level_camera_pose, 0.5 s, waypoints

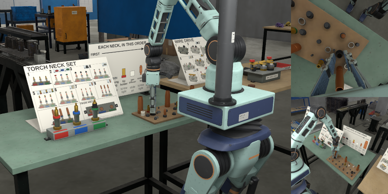R 37 541 1697, 0 100 0, -10 0 -99, 30. Base. Camera 586, 0 28 96, 100 0 0
R509635674500600500490500401030 B500500500

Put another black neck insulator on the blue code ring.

R509636674500600500490500401000
